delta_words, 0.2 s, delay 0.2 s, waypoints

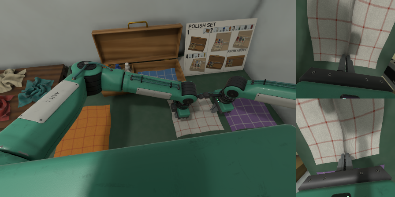R 356 621 312, 1 100 0, -13 0 99, 3. L 153 621 284, 0 100 0, 14 0 -99, 4. Base. Head -8 58. Camera 1415, 0 85 53, 100 0 0

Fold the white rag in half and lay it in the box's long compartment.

R right 1 up 8 tipaway 0 open 2 L up 7 tipaway 0 open 2 B500500500 E499500
